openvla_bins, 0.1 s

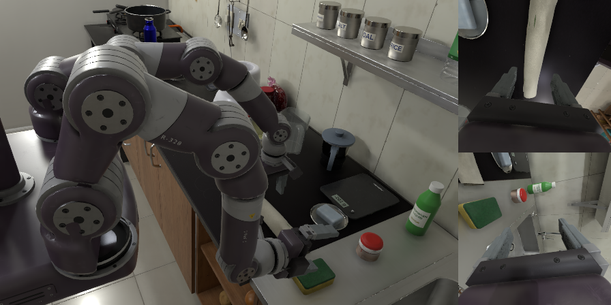R 201 213 784, 83 5 55, 33 -85 -42, 94. L 117 119 1058, -4 81 58, -89 23 -38, 70. Base. Camera 789, 6 -82 -57

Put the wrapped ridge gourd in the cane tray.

128 128 128 128 128 128 255 131 137 129 128 128 127 190 128 128 128
